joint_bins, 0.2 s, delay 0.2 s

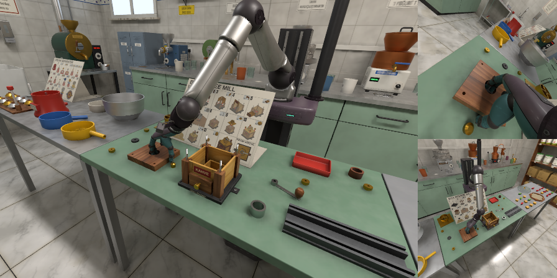R joints 18 55 -4 85 -55 40 114, 555 -291 22, 0 0 -100, 0 -100 0, 68, tips 15 5 124, 24 89 126, 6 89 125, -10 40 66, -21 39 60. Torso joints 666. Base. Camera 1019 174 419, -78 -44 -45, -51 86 4

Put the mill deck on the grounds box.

128 128 128 128 128 128 128 157 128 132 128 128 125 128 128 124 128 128 128 128 128 128 128 128 128 128 128
